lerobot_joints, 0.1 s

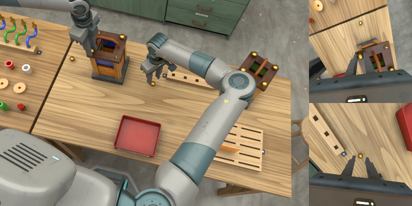R joints 94 29 -107 94 -88 74 13, 635 -143 60, 0 0 -100, -78 62 0, 40. L joints 119 25 -122 98 115 -70 140, 614 128 211, 0 0 -100, 98 -19 0, 24. Torso joints 699. Base. Camera 74 -196 1053, 41 2 -91, 22 -97 8
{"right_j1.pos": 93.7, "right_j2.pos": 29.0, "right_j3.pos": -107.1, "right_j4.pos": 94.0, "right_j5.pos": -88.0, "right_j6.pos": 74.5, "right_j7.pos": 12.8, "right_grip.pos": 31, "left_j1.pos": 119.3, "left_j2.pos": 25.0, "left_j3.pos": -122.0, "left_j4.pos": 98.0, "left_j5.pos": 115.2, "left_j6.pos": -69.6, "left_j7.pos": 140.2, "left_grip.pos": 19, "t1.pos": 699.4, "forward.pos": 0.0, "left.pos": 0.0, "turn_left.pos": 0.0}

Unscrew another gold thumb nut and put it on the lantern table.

{"right_j1.pos": 93.7, "right_j2.pos": 29.0, "right_j3.pos": -107.1, "right_j4.pos": 93.9, "right_j5.pos": -87.9, "right_j6.pos": 74.5, "right_j7.pos": 12.9, "right_grip.pos": 31, "left_j1.pos": 117.6, "left_j2.pos": 25.9, "left_j3.pos": -119.3, "left_j4.pos": 98.1, "left_j5.pos": 113.4, "left_j6.pos": -71.6, "left_j7.pos": 117.7, "left_grip.pos": 26, "t1.pos": 698.4, "forward.pos": 0.0, "left.pos": 0.0, "turn_left.pos": 0.0}
